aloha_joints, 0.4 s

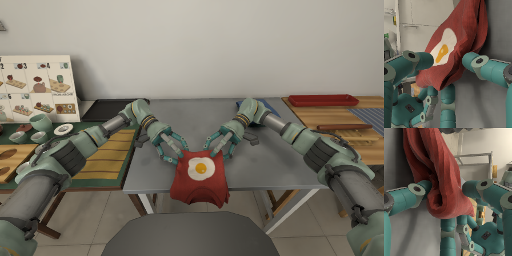R joints 68 30 -71 66 -83 123 83, 451 -85 53, -64 68 -34, 29 63 72, 37, tips 0 -26 147, 23 13 147, -23 13 147. L joints 68 24 -71 66 -82 117 89, 452 29 52, -64 -68 -35, -28 64 -72, 37, tips 0 27 147, 23 -13 147, -23 -13 147. Torso joints 243. Base. Camera 111 -3 485, 74 -2 -67, -3 -100 0
[1.185, 0.420, -1.232, 1.145, -1.433, 2.040, 1.556, 0.26, 0.000, 0.027, 0.147, 0.023, -0.013, 0.147, -0.023, -0.013, 0.147, 1.190, 0.523, -1.245, 1.151, -1.456, 2.145, 1.441, 0.26, 0.000, -0.026, 0.147, 0.023, 0.013, 0.147, -0.023, 0.013, 0.147, 0.243, 0.000, 0.000, 0.000]

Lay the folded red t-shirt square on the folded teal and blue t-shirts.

[1.192, 0.422, -1.235, 1.140, -1.436, 2.046, 1.545, 0.27, 0.000, 0.026, 0.147, 0.024, -0.014, 0.147, -0.024, -0.014, 0.147, 1.200, 0.523, -1.250, 1.139, -1.461, 2.156, 1.424, 0.27, 0.000, -0.027, 0.147, 0.023, 0.014, 0.147, -0.024, 0.014, 0.147, 0.243, 0.000, 0.000, 0.000]
